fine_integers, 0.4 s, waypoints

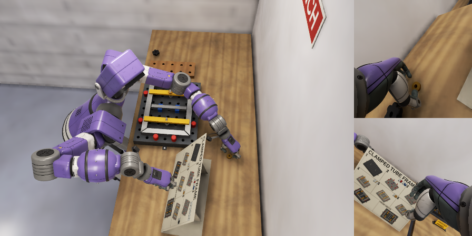R 350 -380 326, 0 0 -100, 100 0 0, 40, tips 15 19 124, 24 75 126, 7 75 126, -10 41 66. L 655 -57 22, -1 0 -100, -86 51 1, 24, tips 17 -20 107, 16 -74 108, 6 -44 74, -10 -40 66. Base. Camera 486 -875 1529, -7 56 -82, 100 9 -2
34982,-37971,32641,-22208,-22173,42,4028,1473,1937,12422,2419,7469,12561,656,7460,12553,-984,4066,6551,65468,-5675,2192,15575,-27186,-101,2363,1709,-2005,10695,1638,-7367,10786,609,-4369,7417,-972,-3995,6595,0,0,0

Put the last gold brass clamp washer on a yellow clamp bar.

34976,-37934,32623,-22200,-22172,34,4080,1459,1947,12421,2417,7472,12559,653,7480,12549,-988,4098,6530,65647,-5519,-650,15743,-27182,-31,2326,1706,-2011,10693,1648,-7380,10787,611,-4365,7365,-974,-4018,6553,7,9,0
